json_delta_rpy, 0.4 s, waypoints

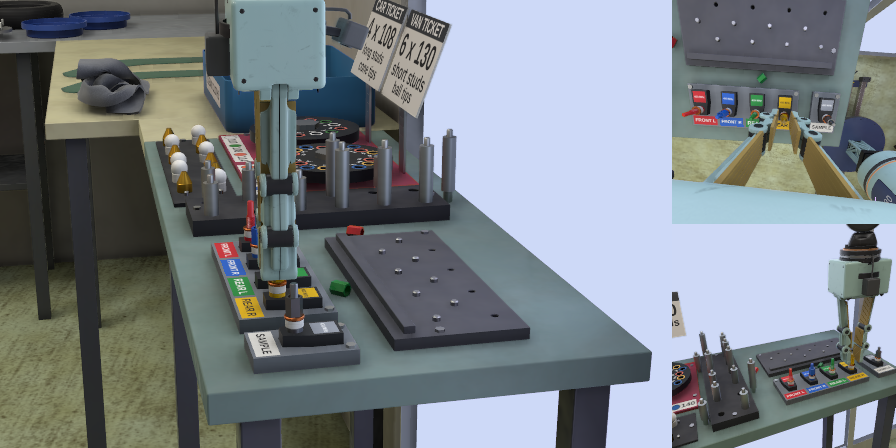R 591 -390 871, 0 0 -100, -100 7 0, 23. Camera -410 -229 1208, 93 -20 -29, -21 -98 0

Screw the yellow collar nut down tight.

{"arm": {"position": {"x": 0.0, "y": 0.0, "z": -0.1}, "rotation": {"roll": 0.0, "pitch": 0.0, "yaw": 12.8}, "grip": 0.06}}
